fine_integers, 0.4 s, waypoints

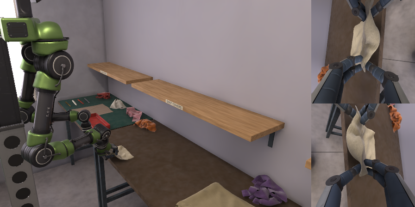R 378 -72 836, 64 34 -68, 73 -1 68, 2, tips 0 -9 144, 12 9 145, -12 10 146. L 378 51 838, 65 -34 -68, -72 0 -69, 0, tips 0 7 145, 12 -9 147, -12 -7 146. Base. Camera -125 -1279 1607, 52 78 -33, 83 -56 0
37776,-7246,83609,17460,19923,10731,169,0,-893,14360,1152,934,14520,-1151,1038,14567,37828,5110,83764,-17320,19919,-10743,0,0,734,14463,1152,-892,14672,-1152,-697,14597,0,0,0

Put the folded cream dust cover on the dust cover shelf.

40978,-7576,96432,13366,17021,13293,0,0,-646,14236,1151,750,14439,-1152,794,14441,41047,5458,96641,-13238,17016,-13282,0,0,-574,13829,1151,307,14182,-1151,319,14181,-3,0,0
